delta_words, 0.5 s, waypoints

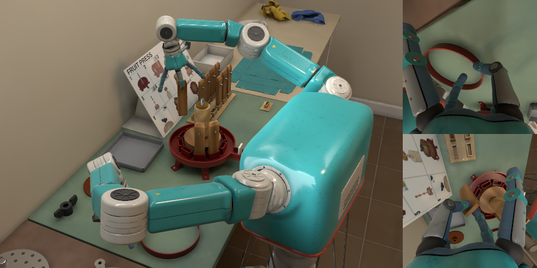R -69 742 1336, 21 98 4, 23 -1 -97, 5, tips 0 -7 121, 80 0 120, 0 11 122, -80 0 120. L -181 928 847, 34 94 -1, -94 34 1, 20, tips 0 17 123, 96 0 108, 0 -16 123, -93 0 111. Base. Camera 1760, 0 59 81, 100 0 0

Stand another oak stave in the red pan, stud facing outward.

R right 12 up 27 near 135 cw 42 close 5t500528475i500500500m500459455r504500502 L right 0 tipaway 0 close 1t500500500i500500500m500500500r496500497 B500500500
